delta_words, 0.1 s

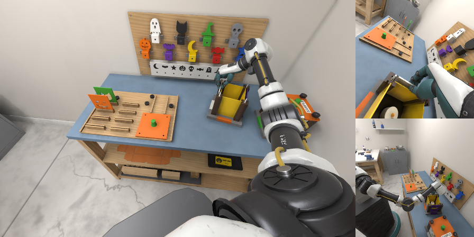R 233 473 608, -6 100 2, -93 -6 37, 0, tips 16 41 124, 25 53 125, 8 54 124, -9 41 58, -21 38 54. Base. Head -29 49. Camera 642, 1 77 63, 100 -1 0

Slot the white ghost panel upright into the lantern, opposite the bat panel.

R down 2 tipaway 0t501510497i498495498m499496498r500499500l501500500 E500499
